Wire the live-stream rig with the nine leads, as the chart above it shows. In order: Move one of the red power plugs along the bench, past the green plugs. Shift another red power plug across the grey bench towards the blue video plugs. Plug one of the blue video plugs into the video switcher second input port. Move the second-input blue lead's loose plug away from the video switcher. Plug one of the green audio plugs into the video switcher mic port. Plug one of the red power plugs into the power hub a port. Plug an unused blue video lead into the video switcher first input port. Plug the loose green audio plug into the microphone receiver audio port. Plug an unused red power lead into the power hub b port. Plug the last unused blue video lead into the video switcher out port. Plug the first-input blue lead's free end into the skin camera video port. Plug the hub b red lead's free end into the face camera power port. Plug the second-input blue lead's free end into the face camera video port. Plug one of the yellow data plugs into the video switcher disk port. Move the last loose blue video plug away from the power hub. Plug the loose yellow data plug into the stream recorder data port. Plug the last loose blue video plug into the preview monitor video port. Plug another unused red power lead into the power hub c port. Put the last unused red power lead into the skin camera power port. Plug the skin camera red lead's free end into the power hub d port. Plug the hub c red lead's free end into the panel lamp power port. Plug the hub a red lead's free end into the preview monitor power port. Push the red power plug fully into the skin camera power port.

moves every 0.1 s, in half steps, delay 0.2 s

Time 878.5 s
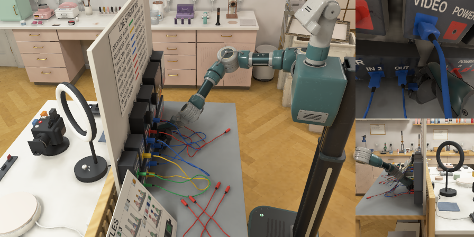C536 R475737528478591466416500555013t515528624i515567626m507544574r490540566l479539560e557657586

R519498499497496503500
R525500498494496502500
R528500499494496502500
R528500499497496503500
R528500499497496503500
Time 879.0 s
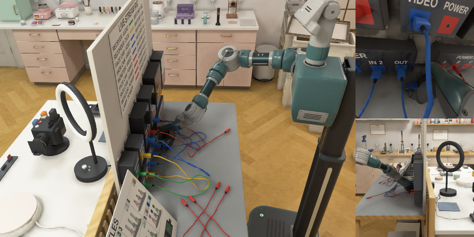C536 R479737528477590462415500552012t515528624i515567626m507544574r490540566l479539560e558657590

R525500498494496502500
R519500499496496502500
R512498497498496501500
R507498497
hold
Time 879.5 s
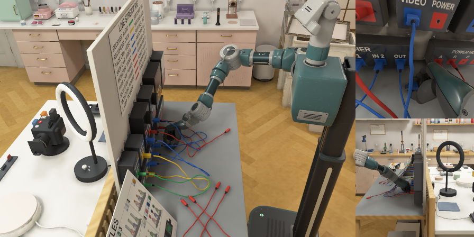C536 R485738528477588459413500549013t515528624i515567626m507544574r490540566l479539560e561658596

hold
hold
R500500500495492489500
R499498503488484477500
R498496505487478473500e491452493
